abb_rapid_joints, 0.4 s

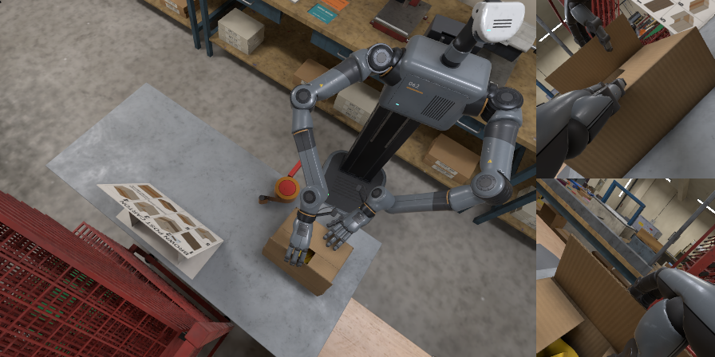R joints 56 52 -72 81 23 -34 69, 753 -188 183, 30 4 -95, 95 12 31, 62, tips 17 9 123, 27 89 125, 6 85 125, -16 85 121. L joints 80 28 -125 89 -10 -47 134, 570 -64 59, 32 -14 -94, -85 39 -35, 28, tips 58 -103 74, 33 -143 96, 6 -153 101, -22 -144 97. Torso joints 737. Base. Camera 1035 -256 1299, -40 -12 -91, -42 90 7
T_ROB_R: MoveAbsJ [55.6,52.0,-71.7,81.3,22.7,-34.0,69.4], vmax, fine, tool0;
T_ROB_R: g_MoveTo 61.7;
T_ROB_R: Set_thumb [16.8,8.6,123.5];
T_ROB_R: Set_index [27.4,88.6,124.6];
T_ROB_R: Set_middle [5.6,85.1,124.6];
T_ROB_R: Set_ring [-16.0,85.3,121.2];
T_ROB_L: MoveAbsJ [80.2,27.5,-124.5,89.1,-10.0,-46.7,133.8], vmax, fine, tool0;
T_ROB_L: g_MoveTo 28.2;
T_ROB_L: Set_thumb [57.6,-103.1,73.8];
T_ROB_L: Set_index [33.3,-142.7,96.3];
T_ROB_L: Set_middle [5.6,-152.9,101.3];
T_ROB_L: Set_ring [-21.9,-144.1,97.2];
Set_torso [737.4];
Set_base [0.0,0.0,0.0];

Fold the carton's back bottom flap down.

T_ROB_R: MoveAbsJ [55.8,54.6,-72.8,86.9,27.4,-37.4,67.4], vmax, fine, tool0;
T_ROB_R: g_MoveTo 48.0;
T_ROB_R: Set_thumb [16.9,8.5,123.5];
T_ROB_R: Set_index [26.5,82.2,124.5];
T_ROB_R: Set_middle [5.6,85.2,125.3];
T_ROB_R: Set_ring [-16.5,85.1,121.2];
T_ROB_L: MoveAbsJ [80.6,27.0,-124.9,88.5,-7.3,-44.1,132.7], vmax, fine, tool0;
T_ROB_L: g_MoveTo 13.7;
T_ROB_L: Set_thumb [57.5,-103.2,73.8];
T_ROB_L: Set_index [33.3,-140.8,98.4];
T_ROB_L: Set_middle [5.6,-143.1,111.1];
T_ROB_L: Set_ring [-21.8,-142.7,99.3];
